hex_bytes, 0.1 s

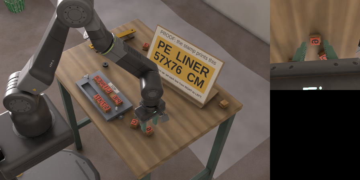R 51 1060 747, 0 100 0, -80 0 -60, 44. Base. Camera 1114, 0 75 66, 100 0 0

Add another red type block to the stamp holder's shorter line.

8037FF8107FF7FF80E99F800800800
